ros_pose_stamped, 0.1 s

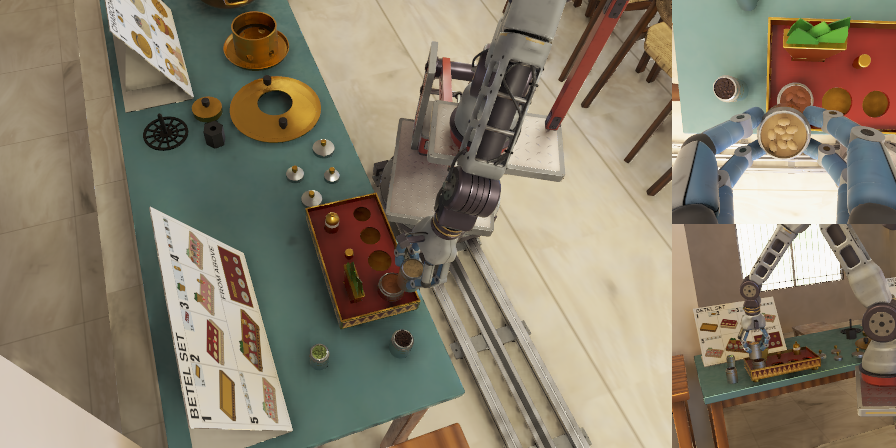R 780 -147 148, 14 -22 -97, -87 -49 -1, 37, tips 19 -26 146, 18 27 146, -18 25 146, -18 -24 146. Base. Camera 1305 -248 1105, -53 -6 -84, -17 99 3
pose: {position: {x: 0.7804, y: -0.1467, z: 0.1477}, orientation: {x: 0.857, y: -0.499, z: 0.116, w: 0.062}}
gripper: {position: 0.0370}
thumb: {thumb_x: 0.0188, thumb_y: -0.0263, thumb_z: 0.1461}
index: {index_x: 0.0184, index_y: 0.0267, index_z: 0.1460}
middle: {middle_x: -0.0184, middle_y: 0.0250, middle_z: 0.1459}
ring: {ring_x: -0.0184, ring_y: -0.0244, ring_z: 0.1462}
base: {forward: 0.0000, left: 0.0000, turn_left: 0.000}

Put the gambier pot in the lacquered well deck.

pose: {position: {x: 0.7240, y: -0.1658, z: 0.1467}, orientation: {x: 0.848, y: -0.514, z: 0.115, w: 0.064}}
gripper: {position: 0.0224}
thumb: {thumb_x: 0.0185, thumb_y: -0.0166, thumb_z: 0.1432}
index: {index_x: 0.0184, index_y: 0.0118, index_z: 0.1421}
middle: {middle_x: -0.0184, middle_y: 0.0122, middle_z: 0.1420}
ring: {ring_x: -0.0184, ring_y: -0.0107, ring_z: 0.1422}
base: {forward: 0.0002, left: 0.0000, turn_left: 0.000}
